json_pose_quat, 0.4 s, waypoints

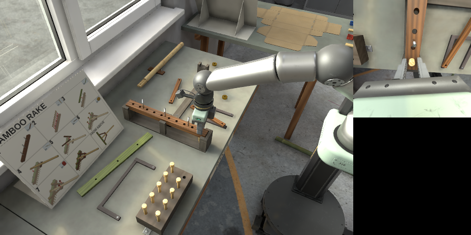R 278 -529 98, -1 0 -100, -98 -18 1, 25. Camera 932 -272 878, -61 -34 -72, -48 88 0
{"arm": {"position": [0.278, -0.529, 0.098], "rotation": [0.002, 0.767, -0.642, -0.003], "gripper": 0.025}}

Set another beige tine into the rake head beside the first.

{"arm": {"position": [0.281, -0.528, 0.114], "rotation": [0.002, 0.763, -0.647, -0.003]}}
